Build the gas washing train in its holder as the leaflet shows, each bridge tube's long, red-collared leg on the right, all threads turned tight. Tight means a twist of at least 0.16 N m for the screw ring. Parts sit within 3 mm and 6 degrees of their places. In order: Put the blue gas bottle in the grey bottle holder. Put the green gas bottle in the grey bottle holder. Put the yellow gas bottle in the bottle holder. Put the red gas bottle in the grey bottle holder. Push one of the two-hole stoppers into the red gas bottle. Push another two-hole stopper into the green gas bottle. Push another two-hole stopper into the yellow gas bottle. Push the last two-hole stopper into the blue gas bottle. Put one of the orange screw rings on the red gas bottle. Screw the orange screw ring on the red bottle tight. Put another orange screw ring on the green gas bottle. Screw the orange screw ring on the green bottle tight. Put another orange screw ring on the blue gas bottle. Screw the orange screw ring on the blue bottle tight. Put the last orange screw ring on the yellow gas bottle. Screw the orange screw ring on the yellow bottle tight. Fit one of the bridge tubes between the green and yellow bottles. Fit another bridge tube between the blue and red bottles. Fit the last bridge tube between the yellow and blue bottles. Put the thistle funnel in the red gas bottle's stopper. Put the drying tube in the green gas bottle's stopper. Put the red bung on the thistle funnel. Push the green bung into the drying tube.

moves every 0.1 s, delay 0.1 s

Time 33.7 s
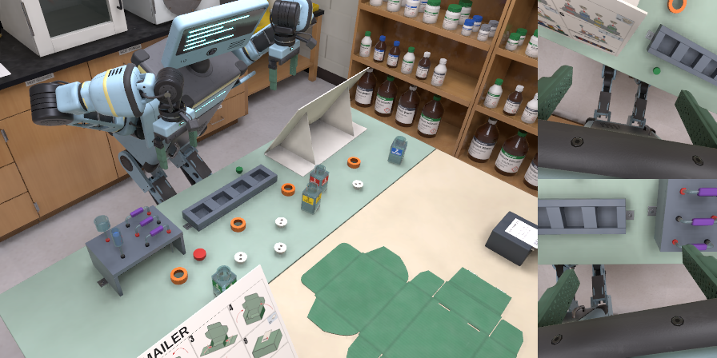C541 R436691496500600499445500417110e360652497 L510676576500600500446500416110e525651645

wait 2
R500501500 L500501500
Re499497499 Le501497501
Re499494498 Le502495502
Re499492498 Le502493502
Re499492498 Le503493502
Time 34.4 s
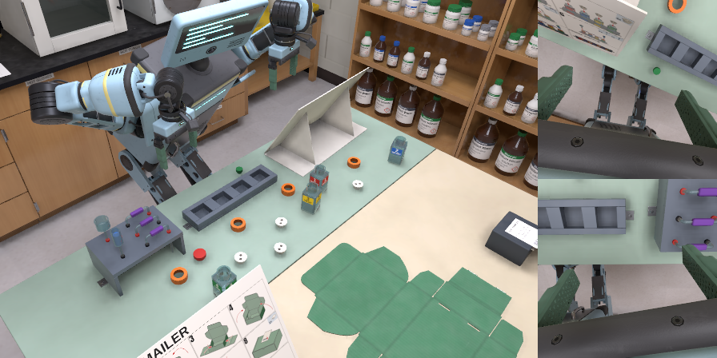C541 R436691496500600499445499417110e360651496 L510676576500600500446500416110e526650645

Re499490498 Le503492503
R500501500e499489497 L500501500e503491503
Re499488497 Le503489503
Re499486497 Le503488503
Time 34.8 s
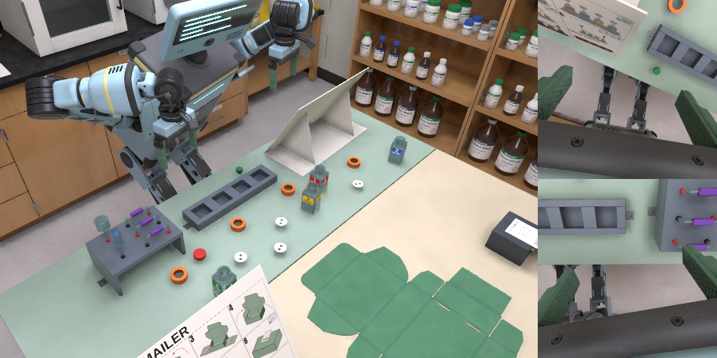C541 R436691496500600499445499417110e359646495 L510676576500600500446500416110e527646647

R500501500e499484497 Le503487503
Re499483497 Le502486504
Re500483497 L500501500e502486503
R500501501e500482498 Le501486503
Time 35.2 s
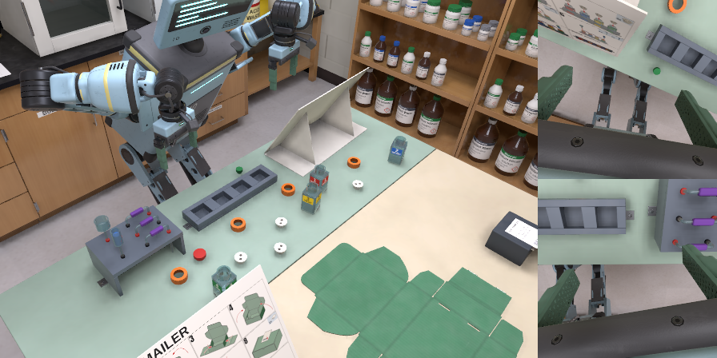C541 R436692496500600499445499417110e359640494 L510676576500600500446500416110e528640648

Re501481498 Le501486503
Re501479498 Le500485503
R500500500e502478499 Le499484503
R500500500e502478500 Le498484503
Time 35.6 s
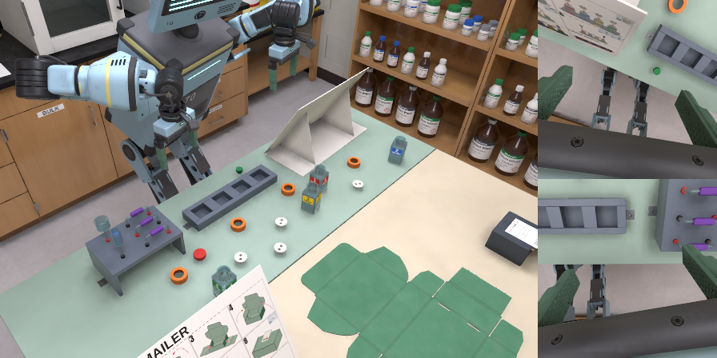C541 R436692496500600499445499417110e359631493 L510676576500600500446500416110e528634649

Re503478500 Le497485503
Re503478500 Le496484503
R500499500e503480501 Le495486502
Re503483501 L500500500e495488502
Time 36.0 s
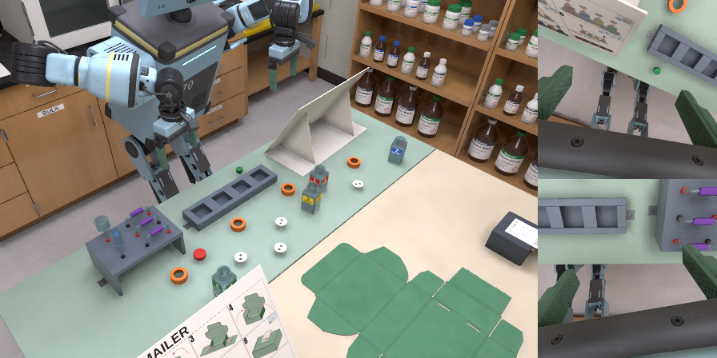C541 R436692496500600499445499417110e361622493 L510676576500600500446500416110e527627650

Re503486501 L500500500e496491502
R500498500e502488501 L499497500e495491502
Re501491501 Le496494501
R500498500
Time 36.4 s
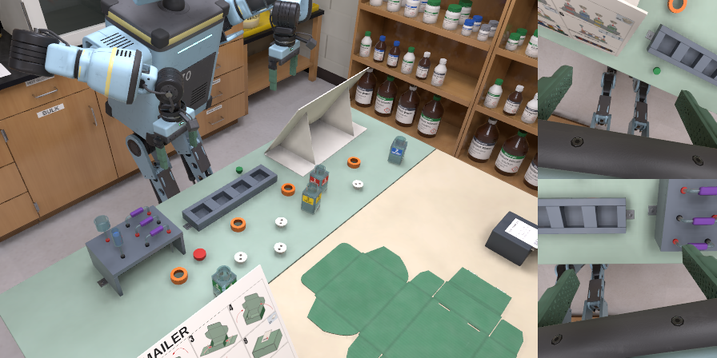C541 R436692496500600499445499417110e362615494 L510676576500600500446500416110e524623651

L500499500
L500498500
hold
hold
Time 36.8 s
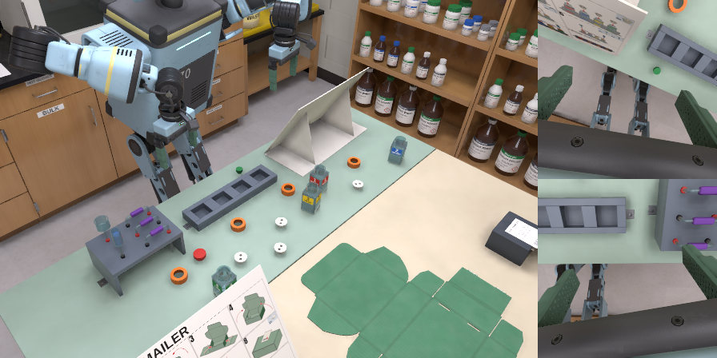C541 R436691496500600499445499417110e362614494 L510676576500600500446500416110e524622651

L500499500
hold
R500496499499501499500
R500489497497502498500
R499481495495504497500
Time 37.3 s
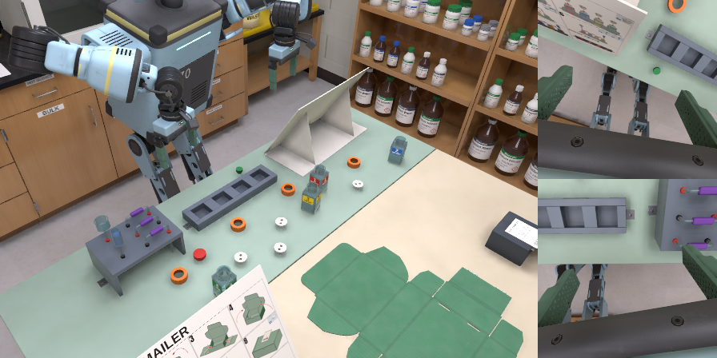C541 R436691496500600499444499417110e362614494 L510676576500600500446500416110e524622651

R498475493493505496500
R495469490491507494500e480492512
R492462487490508492500e473494515
R486456485489510490500
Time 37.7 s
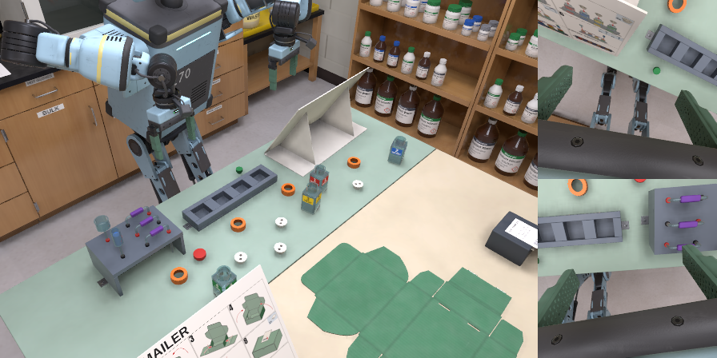C541 R435681493506599489438495422110e356612497 L510676576500600500446500416110e524622651

R479456484489512489500
R475456484490512487500e458524510
R473462486492511487500e462533505
R473468489494510488500e467532507
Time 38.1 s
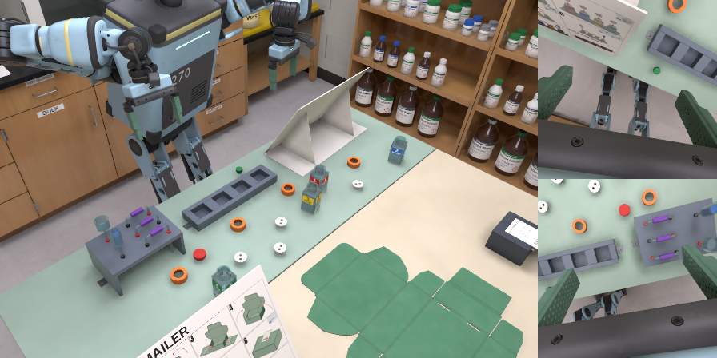C541 R427662486520594472425496434110e339616503 L510676576500600500446500416110e524622651

R474476491496509489500e470523514
R475480493498507489500e469512525
R475482493498506489500e468503534
R471486493499506486500e466503544
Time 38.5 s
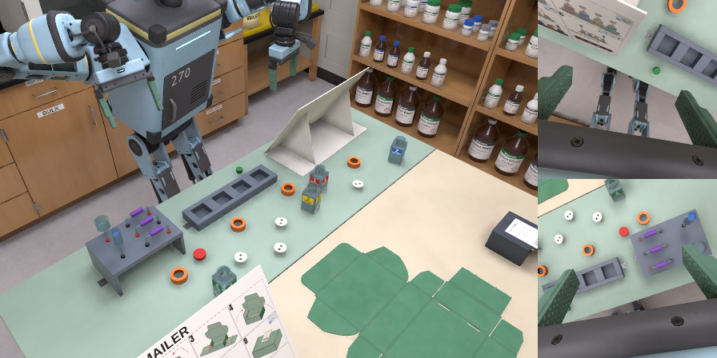C541 R415650481532587463417507444110e325627509 L510676576500600500446500416110e524622651

R466488492500506483500e462513549
R466494492501504481500e465529543
R470501492502502479500
R478509491504499479500
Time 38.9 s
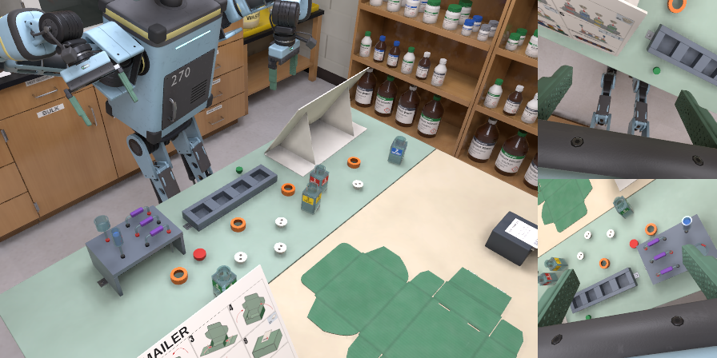C541 R402646478549577460417528451110e309633527 L510676576500600500446500416110e524622651

R486516491504496479500
R498523491504492481500
R511527492504488483500
R525530493504485487500
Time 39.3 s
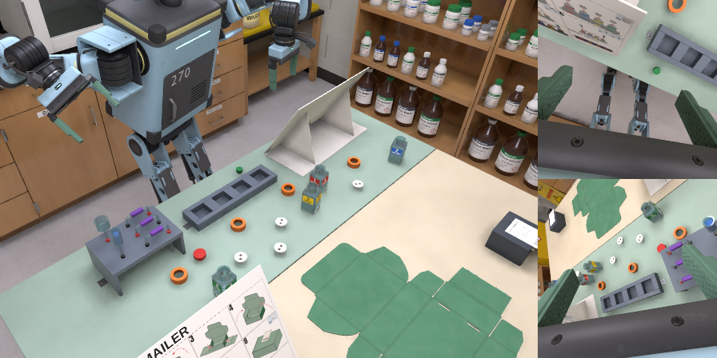C541 R395653474573560468433554449110e302652536 L510676576500600500446500416110e524622651

R537532493503482491500
R545532495503481496500
R548531497502481501500
R549532499501482506500
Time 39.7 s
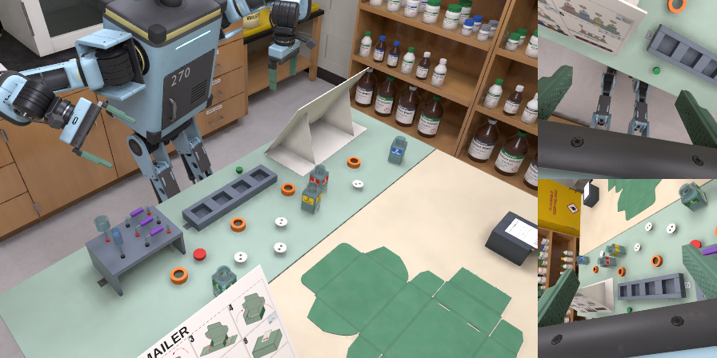C541 R410666471587549492457566438110e307661524 L510676576500600500446500416110e524622651

R548534499500483512500
R546537497499484518500
R543538495499487523500
R537538492498491526500
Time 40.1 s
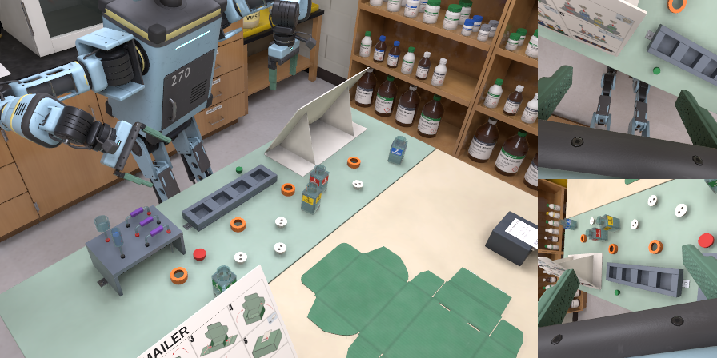C541 R430681471576563514464560428110e324658502 L510676576500600500446500416110e524622651

R532536490497495528500
R527533488496500529500
R525531487495504529500
R522527488494507526500
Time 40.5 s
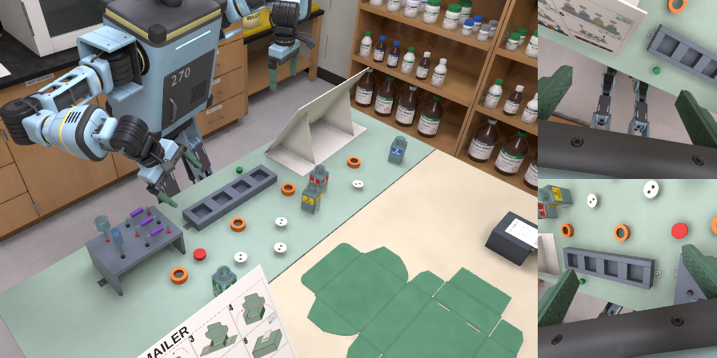C541 R445696467544588517450540423110e350657485 L510676576500600500446500416110e524622651

R520523490494508523500e554498487
R517519493494509519500
R515515496494509514500
R511511498495507510500
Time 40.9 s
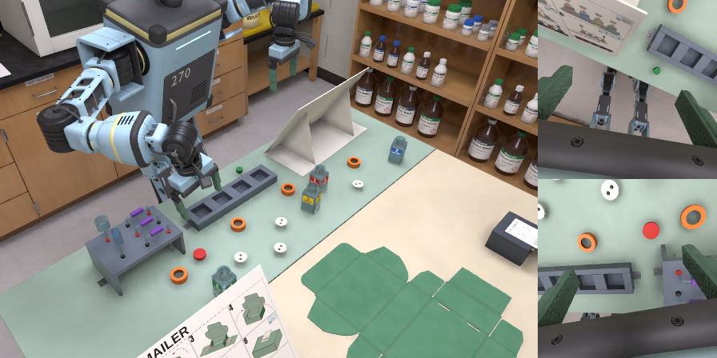C541 R454707463512599506432513428110e374657479 L510676576500600500446500416110e524622651

R507508499497505507500
R504505499498503504500
hold
hold
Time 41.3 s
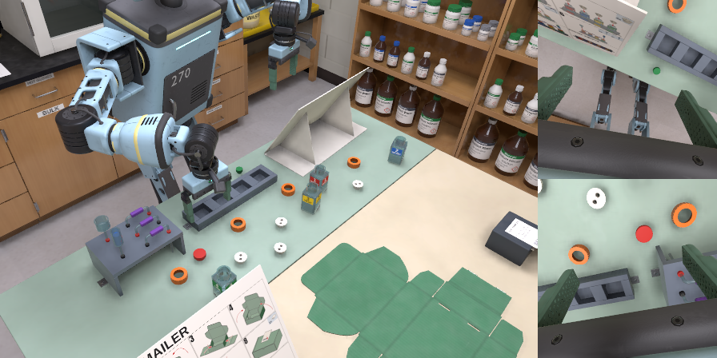C541 R458711462500600501426501433110e383658479 L510676576500600500446500416110e524622651

hold
B502502497
B509508488
B517517477
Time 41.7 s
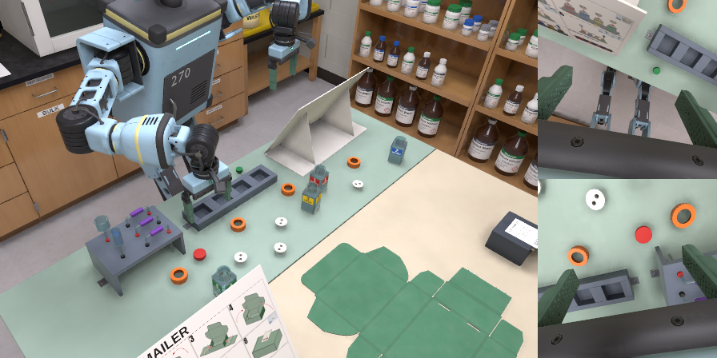C541 R457711462500600500425500433110e383658479 L510676576500600500446500416110e524622651

B525524467
B530528461
B533530458
B532529458
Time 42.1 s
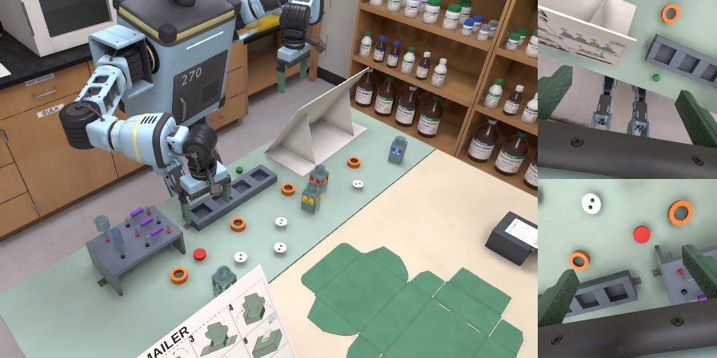C541 R456711461500600500420500440110e383658484 L519676569500600500438500421110e540622643

B528526462
B522521470
B515513481
B506505492
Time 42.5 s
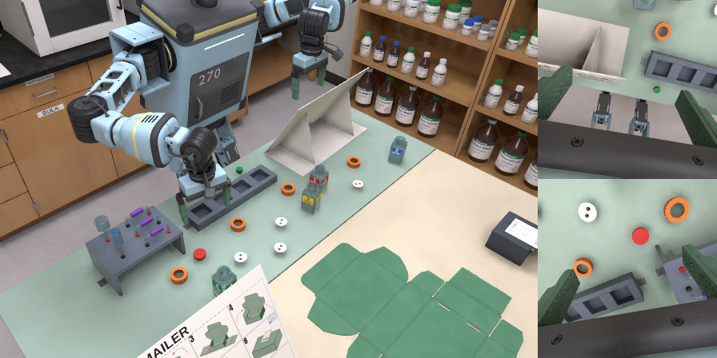C541 R456711459500600500414500450110e385658490 L530676560500600500430500429110e558622631

hold
hold
hold
hold
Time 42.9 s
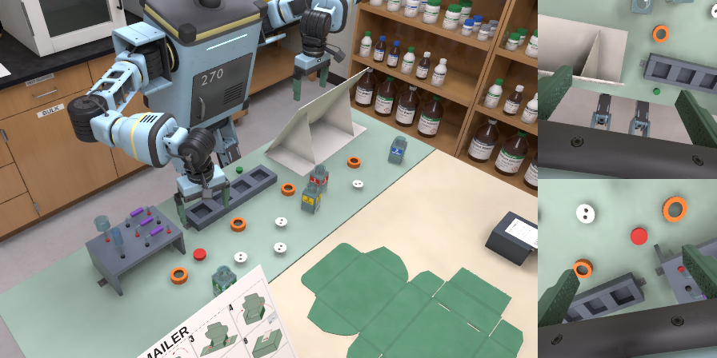C541 R454711458500600500413501451110e385658491 L530676558500600500429500430110e560622629

hold
hold
hold
L505503502500499500464
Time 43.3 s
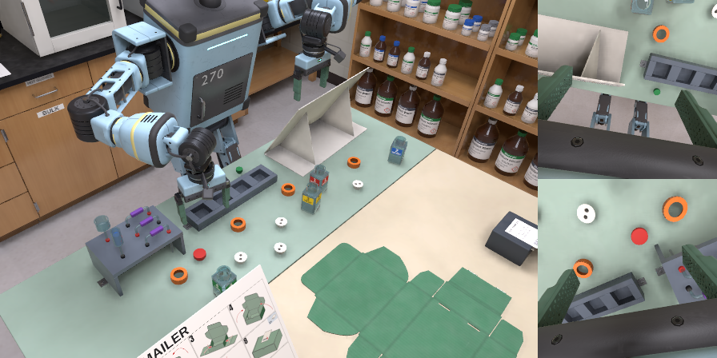C541 R455711458500600500413500451110e385658491 L531676558500600500429500430110e560622629

L512508503
L524515505500498500500
L534520508500497500500
L543526511500496500500
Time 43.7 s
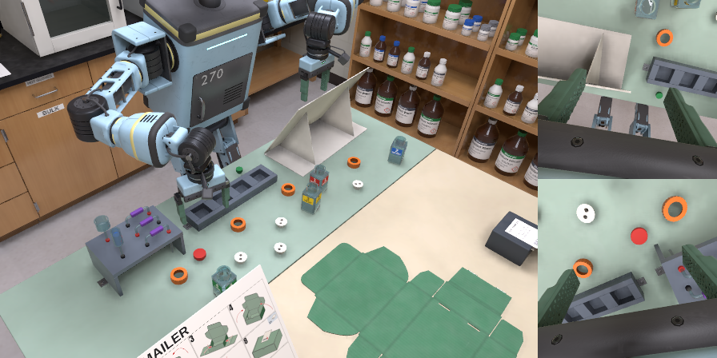C541 R455711458500600500413500451110e385658491 L536679560500600500430500428076e563624631

L550531512500495500500e515518522
L552533513500495500500
L552532513500495500500
L552532513500495499500
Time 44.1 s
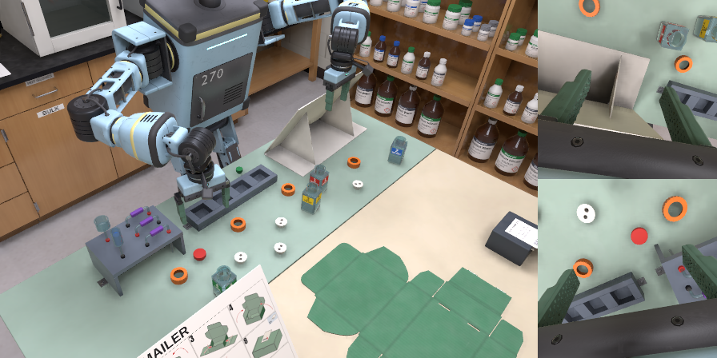C541 R455711458500600500413500451110e385658491 L556692565500600500435500424074e569632640

L553532512500494499500
L552532512499494500500
L552532513500495500500e505517509
L552532513500495499500e504516505
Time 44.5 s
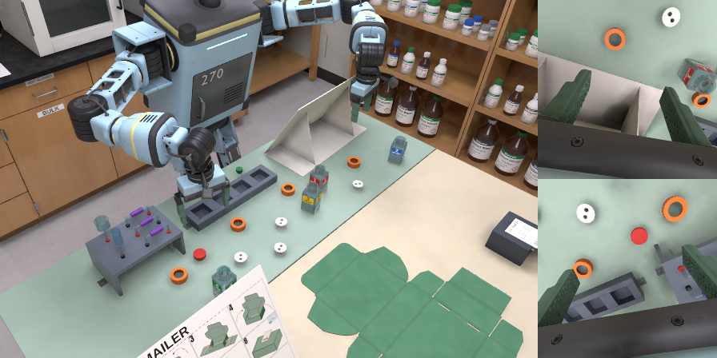C541 R455711458500600500413500451110e385658491 L578706571500600500442500419074e573642647

L552532512500495499500e503518501
L552533513500495500500e502520497
L551531512499495500500
L545529511500496499500
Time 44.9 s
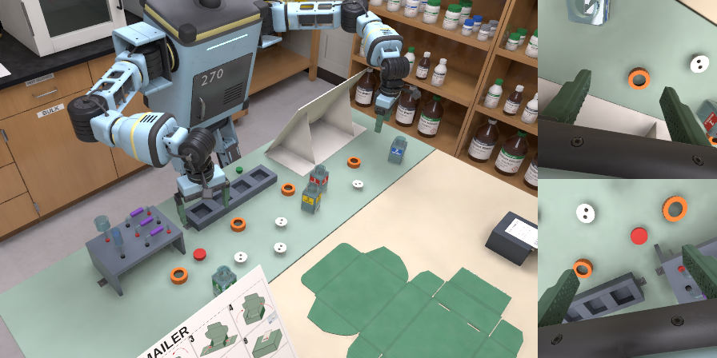C541 R455711458500600500413500451110e385658491 L601720578499600500448500415074e574650647

L538525509500496499500
L526516505
L516510503500498500500
L507504501
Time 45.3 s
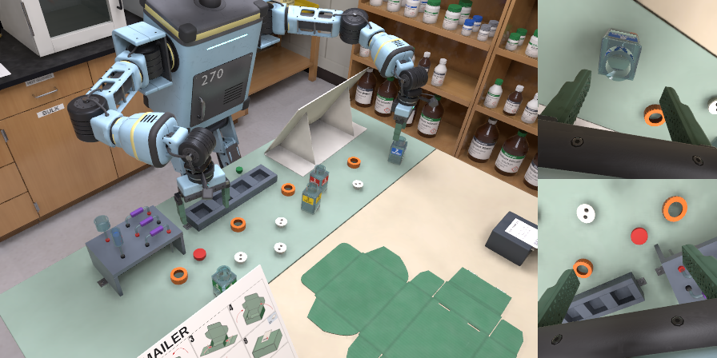C541 R455711458500600500413500451110e385658491 L617730582500600500452500412074e574658643

L502501500500500499500
hold
hold
L501507501
